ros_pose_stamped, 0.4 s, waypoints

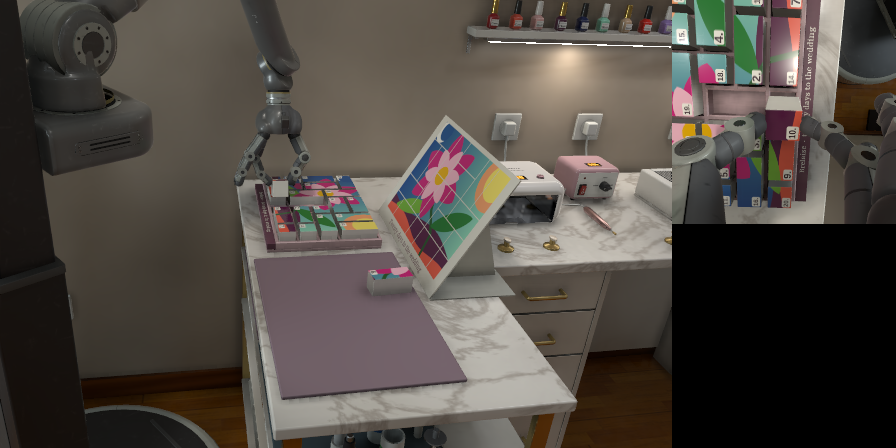R 571 58 108, -16 -23 -96, -82 57 0, 33, tips 0 -30 175, 30 99 175, 0 26 177, -30 99 175. Base. Camera -403 -1050 717, 66 61 -44, 70 -71 6
pose: {position: {x: 0.5709, y: 0.0577, z: 0.1083}, orientation: {x: 0.457, y: -0.878, z: 0.066, w: 0.123}}
gripper: {position: 0.0326}
thumb: {thumb_x: 0.0000, thumb_y: -0.0300, thumb_z: 0.1754}
index: {index_x: 0.0303, index_y: 0.0993, index_z: 0.1746}
middle: {middle_x: 0.0000, middle_y: 0.0259, middle_z: 0.1774}
ring: {ring_x: -0.0303, ring_y: 0.0988, ring_z: 0.1749}
base: {forward: 0.0000, left: 0.0000, turn_left: 0.000}

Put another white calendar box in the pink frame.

pose: {position: {x: 0.5676, y: 0.0515, z: 0.1135}, orientation: {x: 0.459, y: -0.888, z: 0.001, w: 0.001}}
gripper: {position: 0.0178}
thumb: {thumb_x: 0.0000, thumb_y: -0.0220, thumb_z: 0.1728}
index: {index_x: 0.0303, index_y: 0.0954, index_z: 0.1759}
middle: {middle_x: 0.0000, middle_y: 0.0123, middle_z: 0.1734}
ring: {ring_x: -0.0303, ring_y: 0.0953, ring_z: 0.1760}
